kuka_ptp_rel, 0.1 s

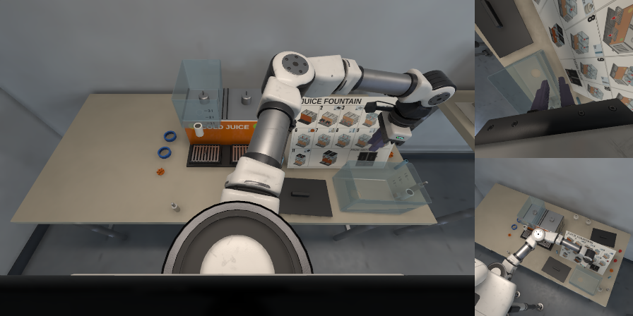R joints 11 98 100 81 80 82 13, 616 -459 208, 0 0 -100, 97 -23 0, 20. Torso joints 668. Base. Head 0 58. Camera 239 0 725, 53 0 -85, 0 -100 0

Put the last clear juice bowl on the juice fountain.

PTP_REL {A1 3.01, A2 -0.94, A3 0.43, A4 -3.12, A5 0.16, A6 -0.34, A7 -2.58}
